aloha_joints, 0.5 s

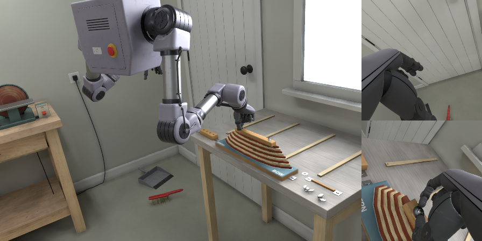R joints -20 4 123 9 -66 -9, 360 -266 106, 0 0 -100, 98 18 0, 7, tips 15 29 108, 22 58 110, 5 44 64, -12 42 57, -27 39 52. L joints 4 31 130 26 -92 19, 459 354 294, 1 0 -100, -100 1 -1, 96, tips 15 12 123, 26 -105 124, 5 -106 125, -16 -106 122, -39 -100 104. Torso joints 657. Base. Camera -726 -909 661, 68 63 -36, 64 -76 -13
[0.073, 0.542, 2.265, 0.453, -1.605, 0.324, 1.00, 0.015, 0.012, 0.123, 0.026, -0.105, 0.124, 0.005, -0.106, 0.125, -0.016, -0.106, 0.122, -0.039, -0.100, 0.104, -0.355, 0.074, 2.152, 0.164, -1.158, -0.150, 0.07, 0.015, 0.029, 0.108, 0.022, 0.058, 0.110, 0.005, 0.044, 0.064, -0.012, 0.042, 0.057, -0.027, 0.039, 0.052, 0.657, 0.000, 0.000, 0.000]

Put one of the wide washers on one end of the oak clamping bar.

[0.073, 0.543, 2.265, 0.453, -1.605, 0.324, 1.00, 0.015, 0.012, 0.123, 0.026, -0.105, 0.124, 0.005, -0.106, 0.125, -0.016, -0.106, 0.122, -0.040, -0.100, 0.104, -0.355, 0.074, 2.153, 0.164, -1.158, -0.150, 0.09, 0.015, 0.028, 0.108, 0.022, 0.059, 0.110, 0.005, 0.044, 0.064, -0.011, 0.041, 0.058, -0.027, 0.039, 0.052, 0.657, 0.000, 0.000, 0.000]
